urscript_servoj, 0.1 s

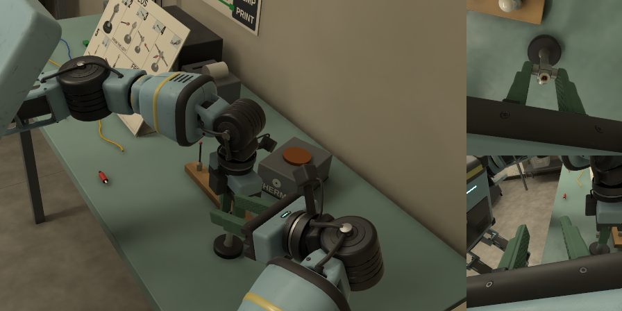R joints 123 29 -72 58 -25 95 -75, 564 -101 247, -45 85 -27, 88 47 0, 42. L joints 133 7 -95 56 -80 93 -120, 630 50 87, 1 1 -100, 19 -98 -1, 32. Torso joints 331. Base. Camera 326 -667 779, 31 75 -58, 94 -33 8
servoj([2.1430, 0.5080, -1.2538, 1.0111, -0.4325, 1.6563, -1.3073]) # right
rq_move(157) # right
servoj([2.3219, 0.1160, -1.6544, 0.9770, -1.3916, 1.6260, -2.0879]) # left
rq_move(181) # left
set_torso([0.331])
set_base([0.000, 0.000, 0.0000])

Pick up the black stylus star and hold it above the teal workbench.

servoj([2.1430, 0.5094, -1.2536, 1.0142, -0.4323, 1.6549, -1.3066]) # right
servoj([2.3428, 0.1139, -1.6428, 0.9681, -1.3837, 1.6465, -2.1005]) # left
rq_move(254) # left
